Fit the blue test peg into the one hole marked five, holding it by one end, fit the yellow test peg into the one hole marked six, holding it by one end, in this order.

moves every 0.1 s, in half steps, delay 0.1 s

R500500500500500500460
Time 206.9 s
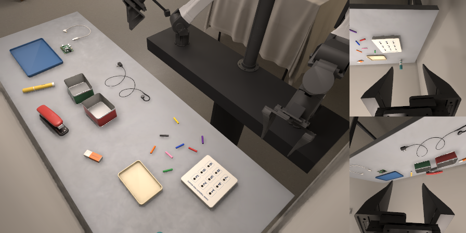C549 R457640490433569471523483404075 L569639348450567446574501433075

R502502499504494500460
R502504496512486500460
R508504486521474500467
R516506472529464502500
R523508459533458502500
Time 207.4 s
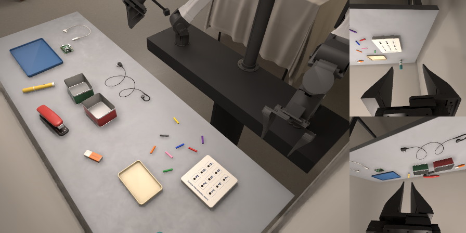C549 R458641488437571470534491407017 L569639348450567446574501433075

R528510452536454502500
R531510445535454505500
R532512440536454507500
R532512435536454507500
R533512433535454508500
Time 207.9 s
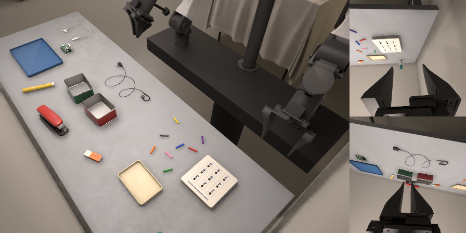C549 R464643475446578468566516427017 L569639348450567446574501433075

R533512430533452509500
R533512425533452509500
R532512424531452510500
R529512423531454510500
R529512423530452513500
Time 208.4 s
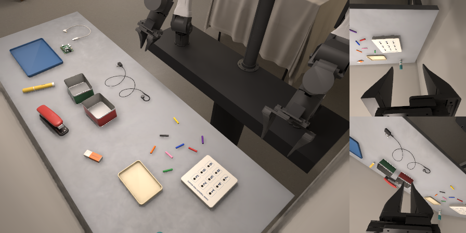C549 R472646460452582469585535461017 L569639348450567446574501433075

R531512422530452513500
R533514425530452513500
R535516424530452513500
R535516424530450513500
R534516423530450513500
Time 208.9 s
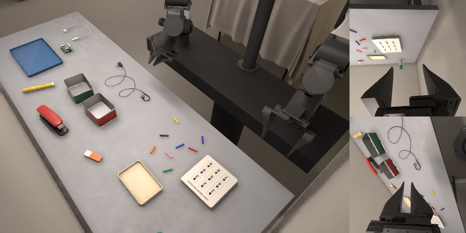C549 R481650440456585472587548510017 L569639348450567446574501433075

R532516424530450513500
R531518426529450514500
R533518425530450515500
R534518427528452516500
R533518425528452516500
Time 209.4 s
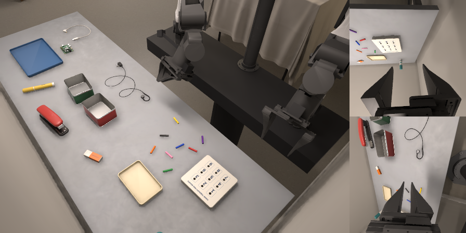C549 R489654422458587474569549554017 L569639348450567446574501433075

R533520425528450516500
R531520426528450516500
R531522426528450516500
R530522427526450517500
R530522427526450517500
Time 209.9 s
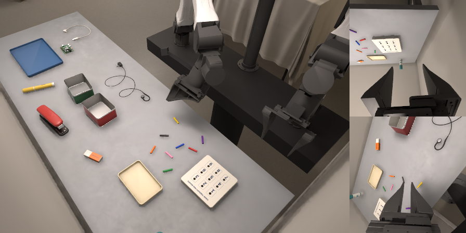C549 R497658404457587476535541585017 L569639348450567446574501433075

R530524432527450519500
R529526435527450519500
R528526440525452520500
R526528441524452521500
R525530444524450521500
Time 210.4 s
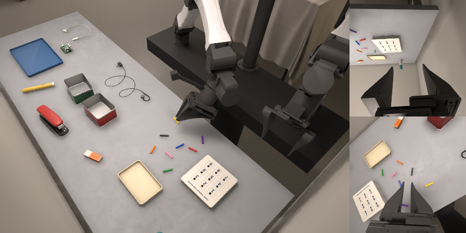C549 R504664390455586476497526597017 L569639348450567446574501433075

R523530448524450521500
R519528457521454520500
R514526469517462518500
R508522482512472514500
R503516489508480509500
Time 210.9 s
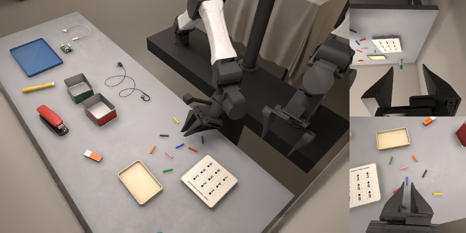C549 R510671379451583472456504590017 L569639348450567446574501433075

R500510496506488506500
R501506497
hold
hold
R497502499
R495510499502498499500
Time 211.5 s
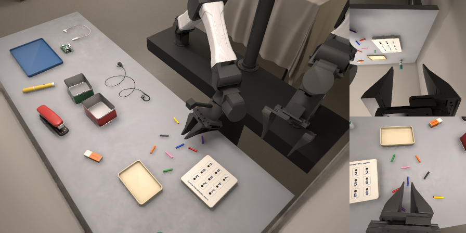C549 R510673378450582472450500587017 L569639348450567446574501433075

R493520500504498495500
R493528500506498494500
R493534500504500495500
R495538499
R497538499
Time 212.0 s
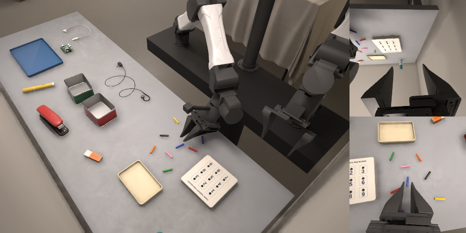C549 R508676378452584473450499586017 L569639348450567446574501433075

R499534498
R499528498
R501522497
R501518497
R500516500
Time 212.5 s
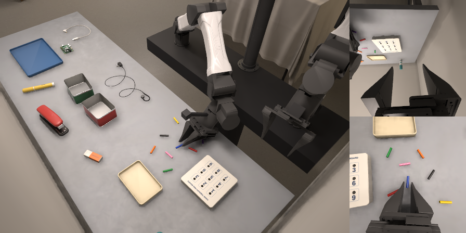C549 R508683378453584474450499587017 L569639348450567446574501433075

R500514500
hold
hold
R502508499502498499483
hold
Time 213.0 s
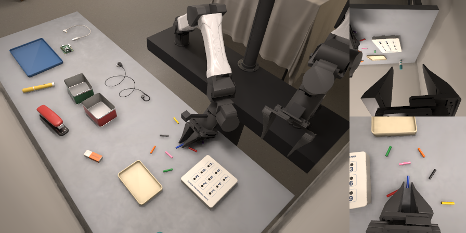C549 R508685378453584474450499587017 L569639348450567446574501433075

hold
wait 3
R503488501501500497500
R504468500500502496500
R506452494492510491500
R506444487483520482500
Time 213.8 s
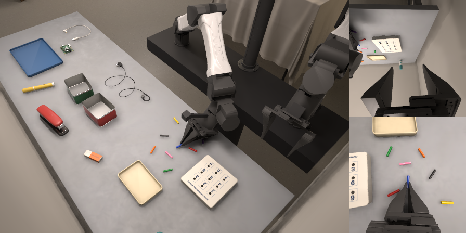C549 R508683377453584474450500587005 L569639348450567446574501433075

R510446481476528475500
R514450476473532469500
R516460475473534465500
R517468474474536462500
R519470473474536462500
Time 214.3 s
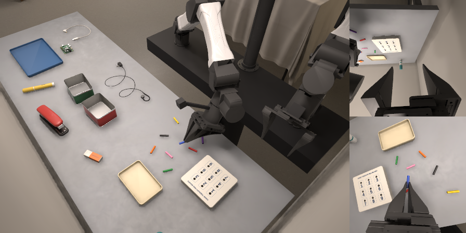C549 R511671373464587467472524593005 L569639348450567446574501433075

R520472470474536462500
R520478470475534461500
R520480467477536460500
R519484466477534460500
R521488465478534457500
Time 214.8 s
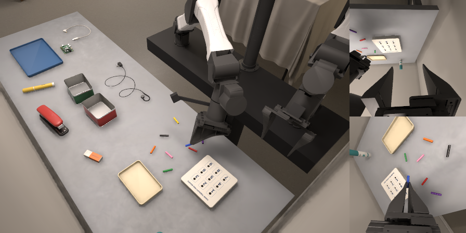C549 R515665365481588456510546588005 L569639348450567446574501433075

R521492465479534456500
R521494465480534454500
R521494465480532454500
R523496464480530454500
R523500464482530453500
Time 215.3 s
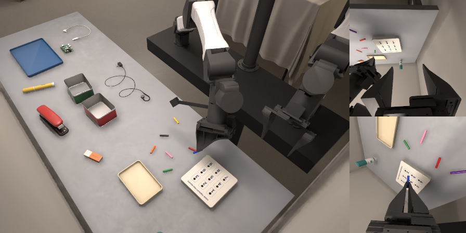C549 R520662358498583445550549572005 L569639348450567446574501433075

R524504465484530452500
R523506464485528451500
R523510464487526450500
R522516466489524449500
R520520470491522448500
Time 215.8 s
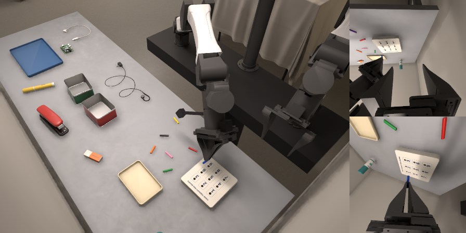C549 R525663350515573433581530551005 L569639348450567446574501433075

R517526477492520454500
R511528482494516462500
R506524490496510472500
R503516494498506480500
R501510497498502489500
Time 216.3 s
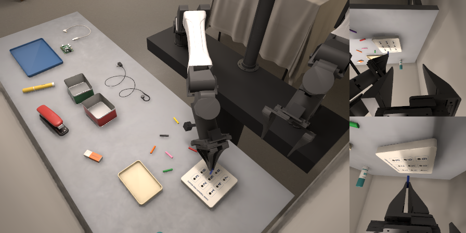C549 R528667345527563427593505538005 L569639348450567446574501433075

hold
hold
hold
R502504499495502496500
R502510499490502494500
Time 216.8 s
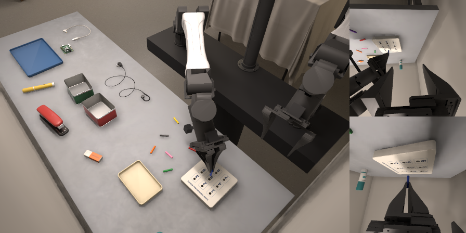C549 R528669344529560426593499536005 L569639348450567446574501433075

R500516500
R500520500493500495500
R500516500
R502510499
R502502499499500498500
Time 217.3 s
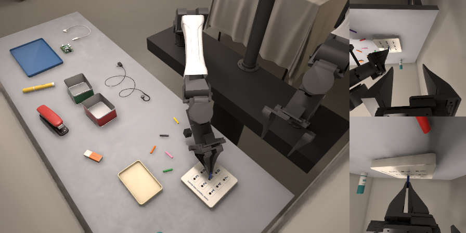C549 R528674345530556423594498535005 L569639348450567446574501433075

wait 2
R500502500
R499504498
hold
R501504497
R501504497
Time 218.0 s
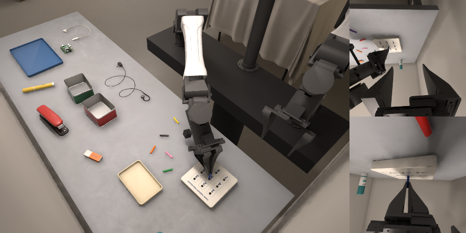C549 R528675345530556423594498535005 L569639348450567446574501433075

R501506497
R502508499
R502510499
hold
hold
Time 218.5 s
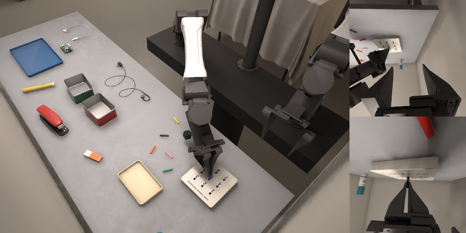C549 R528676344530555422594499535005 L569639348450567446574501433075

hold
R503506501501500502500
R504510500502498503500
R502512499
R502512499
R498514501
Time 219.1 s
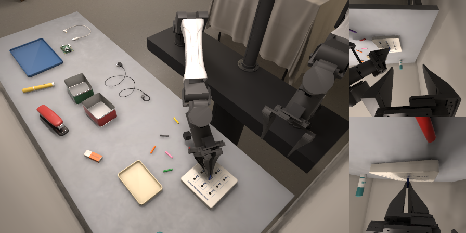C549 R529677344530556423593499536005 L569639348450567446574501433075

R498514504504500502500
hold
R499508503
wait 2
R498508504501500502519 L500500500500500500460
L500500500500500500460
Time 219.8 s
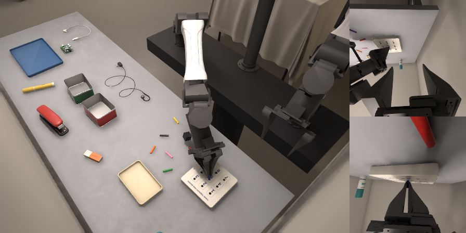C549 R529678344530557423593499536005 L569639348450567446574501433075

L500500500500500500460
L500500500500500500476
hold
hold
R498494504
R493476508500500500500
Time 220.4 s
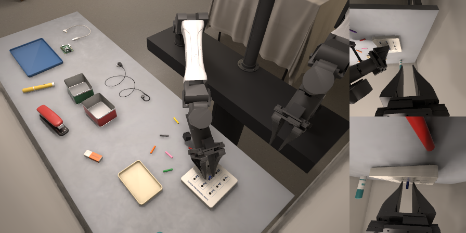C549 R529678344530557423593499536024 L569639348450567446574501433024

R488454519 L498502504506498503500
R485438530 L493504508516498507500
R474430547503508501500 L479506519529496514500
R465430567510520501500 L463510535542492517500
R457434585516530500500 L447514549549490518500
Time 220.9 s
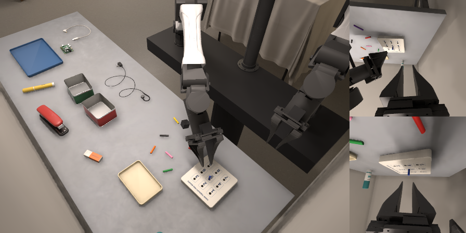C549 R525666351527558423594499533024 L566640350447570453575514435024

R455442593518536499500 L440518556553488516500
R451450600520540498500 L431520561555486515500
R448454602522542499500 L430522566557484511500
R446460603524544498500 L427522570557484506500
R445464601523544496500 L424524572557484502500
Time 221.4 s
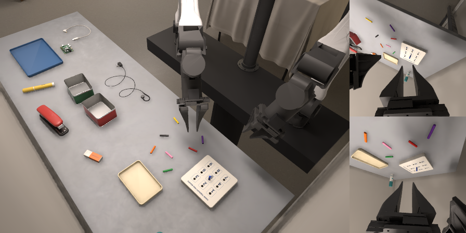C549 R513653372505569428600496503024 L551645363442579479578547458024

R446470603521544497500 L424526572555482498500
R445470608520544495500 L425530574555482496500
R444472611522544494500 L424530572553480492500
R443476609522544494500 L422530568553480488500
R443480609519542493500 L421530567551480484500
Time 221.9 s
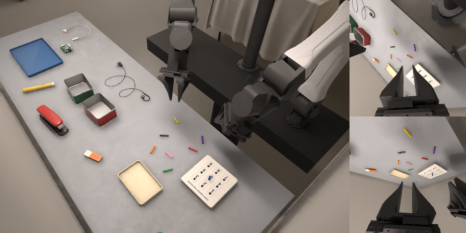C549 R500646397485581443594495468024 L533652380445583507583556494024

R443482609519542493500 L422532568551480480500
R445484608519540493500 L426534568549478476500
R446486607517538493500 L431538565547478473500
R447486609517534493500 L436544560546476471500
R449488608516532491500 L440550560545476467500
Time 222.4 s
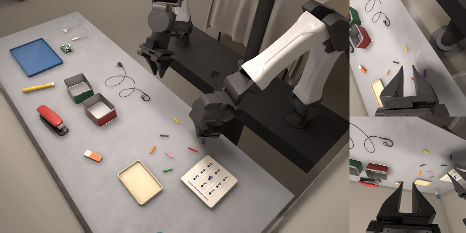C549 R486642421474589462579497439024 L515660395456584531589537528024

R454490596514526492500 L450548550540478465500
R463492579510520494500 L462544538532482468500
R477494552505512497500 L476536523523486475500
R490498527 L488528511515490482500
L496518505512494489500
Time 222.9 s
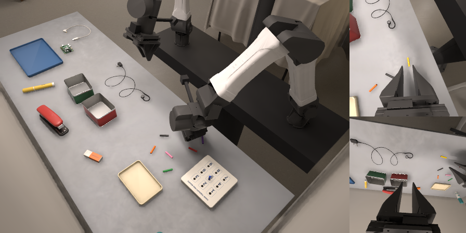C549 R477640439472592474568500426024 L505671403468582547588507547024

hold
R502500503 L501504502
hold
L501500502
L499502505500496500500
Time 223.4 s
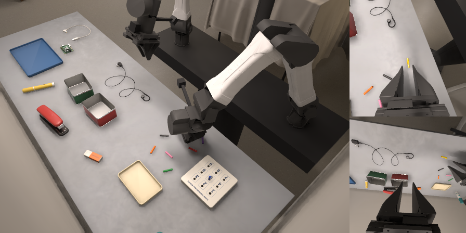C549 R477640439472592474567500426024 L504672404470582549587503549024

L496508509498492501500
L494520510498490501500
L497534511498492501500
L498540508500494500500
L500540504
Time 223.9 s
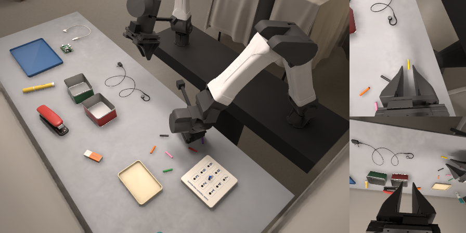C549 R477640439472592474567500426024 L504677406467582547585504553024

L501532502
L500526500
L500520500
L500514500
L500510500
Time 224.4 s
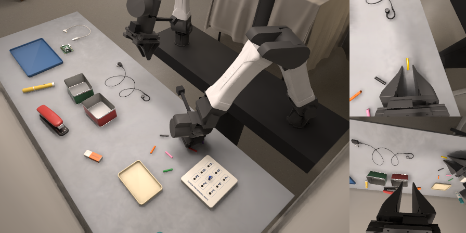C549 R477640439472592474567500426024 L504683406467581547584503554024

hold
hold
L500508500497498499476
hold
hold
L505508501500500496500
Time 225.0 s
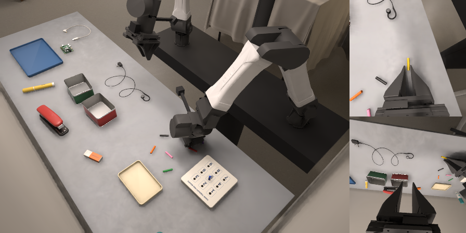C549 R477640439472592474567500426024 L503683406465581547584505554006

hold
hold
L506508499
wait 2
L507490496498500497500
L508472491497502499500
L509454483489508509500
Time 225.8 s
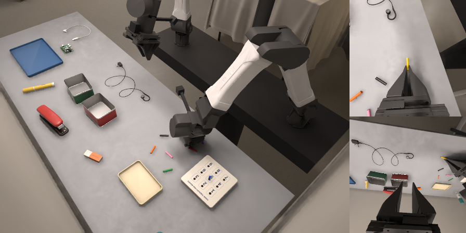C549 R477640439472592474567500426024 L503681406466581547584504554005

L507448475480514518500
L511446466471520526500
L515448459466526529500
L519454452462528531500
L519460450458528531500
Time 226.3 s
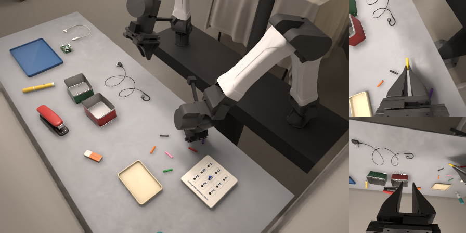C549 R477640439472592474567500426024 L506669399458583537588528538005

L520466447457528529500
L518468443455528530500
L518472443454528529500
L517476442452526525500
L517480442451526524500
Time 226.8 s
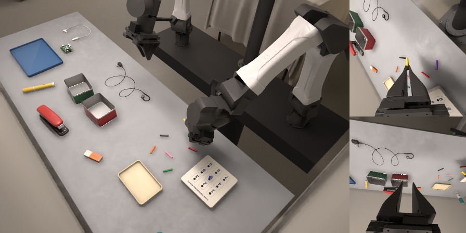C549 R477640439472592474567500426024 L510662388446582521584554507005

L516482440450526522500
L517484442449524520500
L517486442448524518500
L519488441448522514500
L519490441447522512500
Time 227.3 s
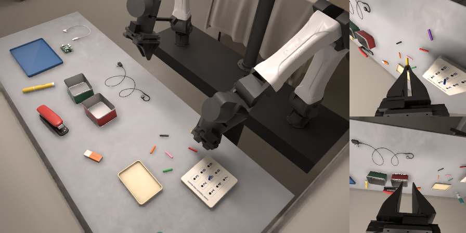C549 R477640439472592474567500426024 L516658373435576499571560463005

L519492441444520511500
L515496443443518510500
L515500445444518507500
L515502445442516504500
L514508448443516501500
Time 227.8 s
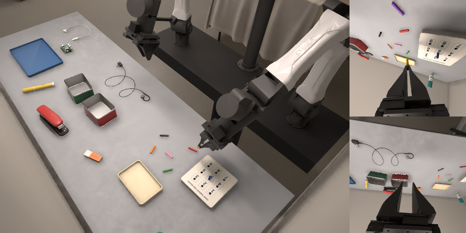C549 R477640439472592474567500426024 L520657360429567478559540430005

L510514453444514500500
L509520463451512499500
L507524473460508498500
L505526485470504496500
L503520494480502498500
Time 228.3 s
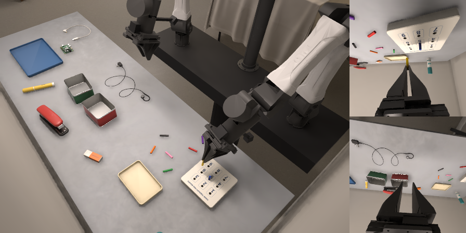C549 R477640439472592474567500426024 L522661352427557462552510415005

hold
L501504497495502499500
hold
hold
L498506501500500500500
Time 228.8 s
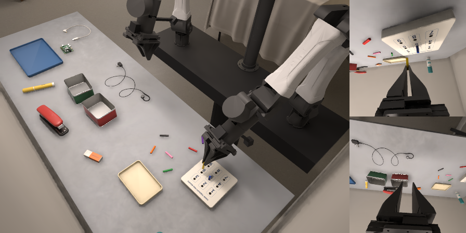C549 R477640439472592474567500426024 L523664351427555458551502414005

L498514501503500498500
L498520501
L498522501502500499500
L498520501502498499500
L498516501
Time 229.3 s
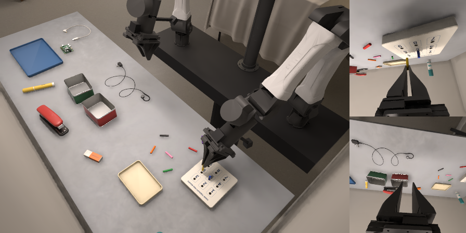C549 R477640439472592474567500426024 L523668352428556459551502414005

L499512498
hold
L500504500
hold
hold
